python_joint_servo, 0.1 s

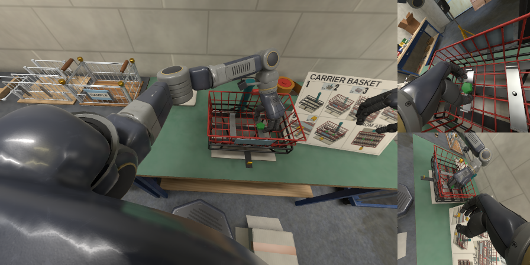R joints 52 83 -56 68 102 -99 -56, 525 -285 278, 0 0 -100, 26 97 0, 30, tips 15 24 124, 21 70 125, 4 69 125, -13 70 122, -27 72 109. L joints 5 77 -76 45 108 -88 -86, 519 -36 123, -1 0 -100, 56 83 0, 44, tips 14 -15 125, 24 -74 126, 6 -74 126, -10 -40 66, -21 -39 60. Torso joints 621. Base. Head 28 58. Camera 96 31 617, 47 24 -85, 46 -89 0
right.servo_j([0.908, 1.441, -0.976, 1.191, 1.782, -1.731, -0.970])
right.gripper.move(0.030)
right.move_thumb(0.015, 0.024, 0.124)
right.move_index(0.021, 0.070, 0.125)
right.move_middle(0.004, 0.069, 0.125)
right.move_ring(-0.013, 0.070, 0.122)
right.move_little(-0.027, 0.072, 0.109)
left.servo_j([0.080, 1.351, -1.323, 0.782, 1.888, -1.536, -1.496])
left.gripper.move(0.044)
left.move_thumb(0.014, -0.015, 0.125)
left.move_index(0.024, -0.074, 0.126)
left.move_middle(0.006, -0.074, 0.126)
left.move_ring(-0.010, -0.040, 0.066)
left.move_little(-0.021, -0.039, 0.060)
torso.move(0.621)
base.move(0.000, 0.000, 0.000)
head.move(0.481, 1.014)

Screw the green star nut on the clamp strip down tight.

right.servo_j([0.905, 1.441, -0.977, 1.187, 1.781, -1.730, -0.971])
right.move_index(0.021, 0.069, 0.125)
right.move_little(-0.027, 0.073, 0.109)
left.servo_j([0.105, 1.345, -1.321, 0.825, 1.874, -1.499, -1.430])
left.gripper.move(0.038)
left.move_thumb(0.015, -0.019, 0.125)
left.move_ring(-0.010, -0.041, 0.065)
left.move_little(-0.021, -0.039, 0.059)
base.move(0.000, 0.000, -0.001)
